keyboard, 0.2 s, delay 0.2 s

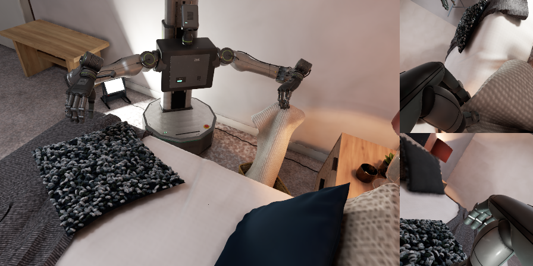R -394 722 873, 1 89 -46, -7 -46 -89, 81, tips 18 6 148, 25 105 149, 5 105 149, -14 106 145, -32 105 130. L 562 846 1258, 7 89 -45, 85 18 49, 9, tips 23 -37 149, 24 -64 150, 6 -62 151, -14 -54 143, -33 -106 130. Camera 1572, 7 66 75, 100 -10 0

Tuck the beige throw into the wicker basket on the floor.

L> d8 f14 s5 i1 e4 l1 x9
